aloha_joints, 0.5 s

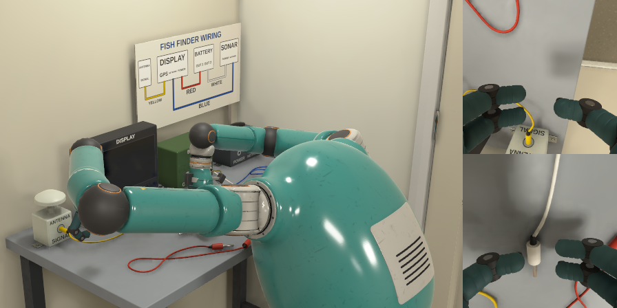R joints 98 41 -53 114 91 -94 -76, 392 19 31, -13 24 -96, -97 18 17, 27, tips 0 -23 129, 12 22 131, -12 22 130. L joints 105 109 -68 122 108 -73 -51, 448 330 99, 19 -18 -96, 2 98 -18, 25, tips 0 21 130, 12 -21 131, -12 -20 130. Torso joints 358. Base. Camera -749 1293 869, 59 -73 -35, -78 -63 1
[1.834, 1.910, -1.183, 2.136, 1.892, -1.272, -0.892, 0.20, 0.000, 0.021, 0.130, 0.012, -0.021, 0.131, -0.012, -0.020, 0.130, 1.715, 0.717, -0.923, 1.996, 1.587, -1.636, -1.332, 0.22, 0.000, -0.023, 0.129, 0.012, 0.022, 0.131, -0.012, 0.022, 0.130, 0.358, 0.000, 0.000, 0.000]

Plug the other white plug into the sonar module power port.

[1.834, 1.910, -1.184, 2.136, 1.892, -1.272, -0.893, 0.19, 0.000, 0.022, 0.130, 0.012, -0.021, 0.130, -0.012, -0.021, 0.131, 1.673, 0.681, -0.966, 1.950, 1.521, -1.593, -1.372, 0.22, 0.000, -0.023, 0.129, 0.012, 0.022, 0.131, -0.012, 0.022, 0.130, 0.358, 0.000, 0.000, 0.000]
